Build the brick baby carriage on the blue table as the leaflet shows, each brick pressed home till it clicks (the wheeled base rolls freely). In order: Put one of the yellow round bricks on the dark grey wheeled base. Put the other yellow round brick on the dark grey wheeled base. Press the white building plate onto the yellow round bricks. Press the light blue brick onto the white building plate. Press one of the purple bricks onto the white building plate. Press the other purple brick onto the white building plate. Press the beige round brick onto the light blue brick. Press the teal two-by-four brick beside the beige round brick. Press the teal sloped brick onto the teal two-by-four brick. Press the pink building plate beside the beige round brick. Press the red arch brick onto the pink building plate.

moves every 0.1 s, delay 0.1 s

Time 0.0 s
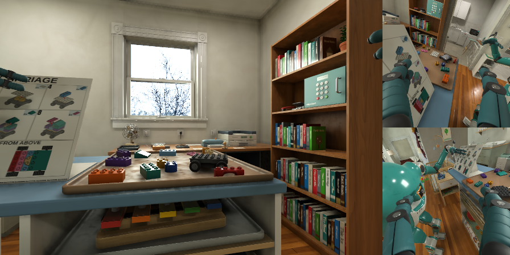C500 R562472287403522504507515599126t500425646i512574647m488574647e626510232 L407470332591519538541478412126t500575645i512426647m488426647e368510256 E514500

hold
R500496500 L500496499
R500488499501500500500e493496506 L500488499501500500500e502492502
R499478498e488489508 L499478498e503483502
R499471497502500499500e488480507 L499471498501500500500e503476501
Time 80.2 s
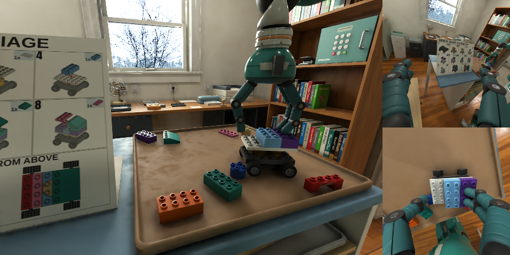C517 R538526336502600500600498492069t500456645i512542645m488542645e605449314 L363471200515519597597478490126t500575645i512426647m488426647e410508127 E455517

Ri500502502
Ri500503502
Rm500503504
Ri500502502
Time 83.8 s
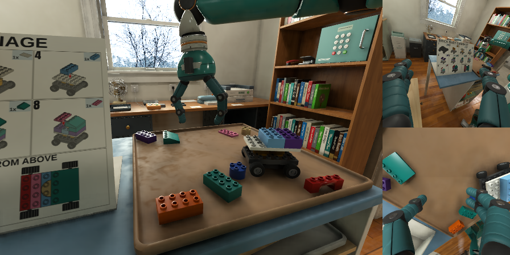C517 R503527353511599494590487459077t500453645i512546647m488547647e567465334 L363470200514519597597478490126t500575645i512426647m488426647e410508127 E455517

R455512523499513497500
R457511522499512497500
R462509520499511498500
R470508516499509499500
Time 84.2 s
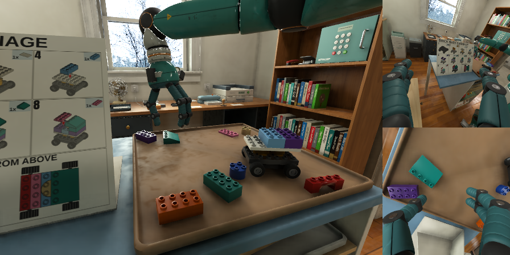C517 R484531363515598489580481443077t500453645i512546647m488547647e541471334 L363470200514519597597478490126t500575645i512426647m488426647e410508127 E455517

R478506512499506499500
R488504507500503499500
hold
hold
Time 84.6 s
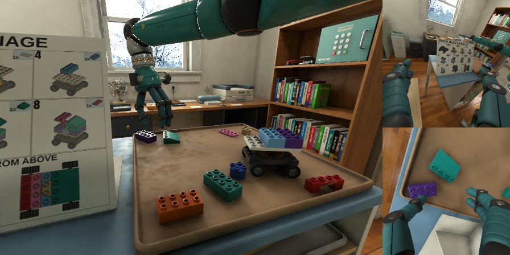C517 R474533367516598485574479436077t500453645i512546647m488547647e522473329 L363470200514519597597478490126t500575645i512426647m488426647e410508127 E455517

hold
hold
hold
R500501500
hold
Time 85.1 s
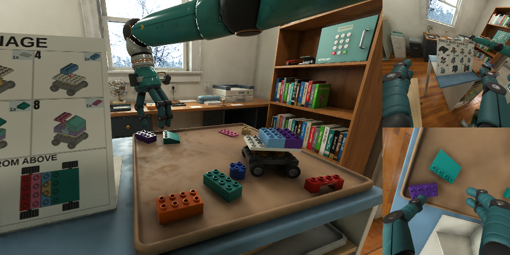C517 R474534368516598486574479436077t500453645i512546647m488547647e523473329 L363470200515519597597478490126t500575645i512426647m488426647e410508127 E455517

hold
R500502500
R500509501
R501515501
R501516501
R500512500501500500500
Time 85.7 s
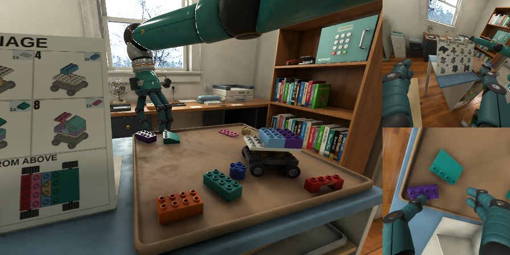C517 R474537368516598486574479436077t500453645i512546647m488547647e522475329 L363470200515519597597478490126t500575645i512426647m488426647e410508127 E455517

R500507500
R501505499
R503504495
R507504490
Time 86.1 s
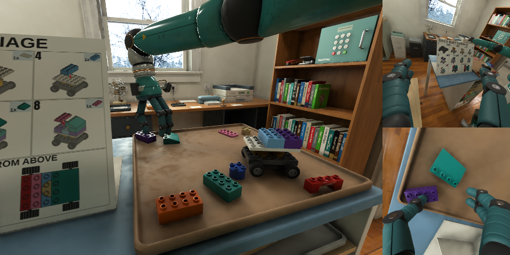C517 R474539368515598488574481435076t500454645i512546647m488547647e523476329 L363470200515519597597478490126t500575645i512426647m488426647e410508127 E455517

R509504487t500499501
R510504486
R510504486t500502501
R510504487t500503501
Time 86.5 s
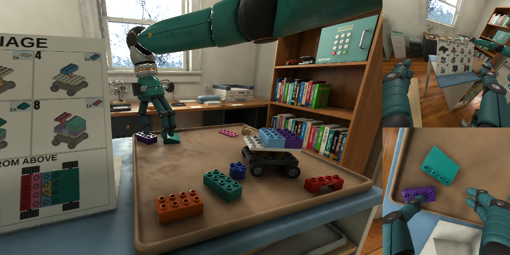C517 R476539365514598488574482435080t500449645i512546647m488547647e532475332 L363471200515519597597478490126t500575645i512426647m488426647e410508127 E455517

R507503491t500504500
R504500496t500505500
R499493500499500499500
R494487505500500501500t500504500
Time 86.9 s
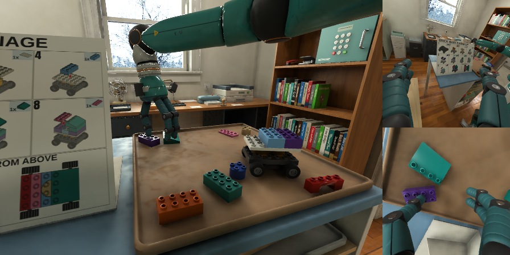C517 R479539360514598488574481435079t500451645i512546647m488547647e536475333 L363470200515519597597478490126t500575645i512426647m488426647e410508127 E455517

R488489509504499506500t500501500
R484498512507499509500t500499500
R484502512508500509500t500498500
R486503510507500508500
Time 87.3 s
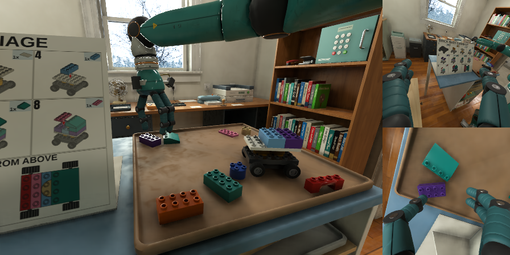C517 R474536364507600493575490435076t500454645i512546647m488547647e536473333 L363470200515519597597478490126t500575645i512426647m488426647e410508127 E455517

R492502506505500505500
hold
hold
R500501500
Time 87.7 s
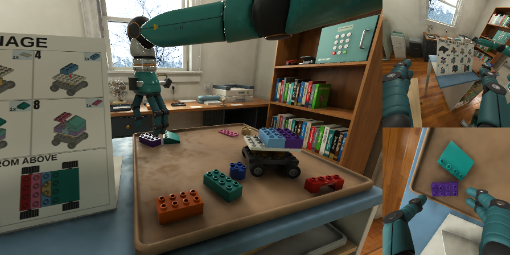C517 R470536367500600500576500435077t500453645i512546647m488547647e537474333 L363470200515519597597478490126t500575645i512426647m488426647e410508127 E455517

R500502501
R499510502
R497518504499499500500
R498520503
